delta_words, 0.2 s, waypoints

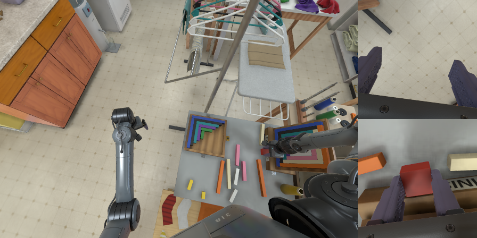R 572 919 128, 0 100 0, 15 0 99, 39. L -229 735 216, 0 100 0, -91 0 -41, 94. Base. Camera 1863, 0 93 36, 100 0 0

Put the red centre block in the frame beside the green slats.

R left 9 up 17 away 2 cw 2 close 9 L right 0 B500500500
